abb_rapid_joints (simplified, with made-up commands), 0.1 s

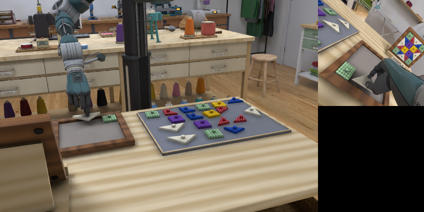R joints -55 30 41 101 53 -32 0, 189 -544 58, 3 0 -100, 87 -49 2, 1, tips 15 34 124, 17 56 126, 7 45 63, -11 43 56, -22 42 51. Torso joints 827. Base. Camera 1032 -1111 458, -62 70 -36, 76 66 -2
MoveAbsJ [-55.1,30.0,40.5,101.3,53.4,-32.4,0.2], v10, fine, tool0;
g_MoveTo 1.4;
Set_thumb [15.2,34.0,124.4];
Set_index [17.1,56.1,125.8];
Set_middle [6.7,44.7,62.6];
Set_ring [-10.5,42.6,55.7];
Set_little [-22.1,42.0,51.2];
Set_torso [826.8];
Set_base [0.0,0.0,0.0];

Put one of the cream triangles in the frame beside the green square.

MoveAbsJ [-54.0,28.8,40.6,101.2,51.4,-32.9,1.6], v50, fine, tool0;
g_MoveTo 0.3;
Set_thumb [17.2,49.0,119.5];
Set_index [18.9,41.3,120.0];
Set_middle [6.7,44.7,62.5];
Set_ring [-10.7,42.9,55.3];
Set_little [-21.7,41.9,51.2];
Set_base [-0.1,0.1,0.0];
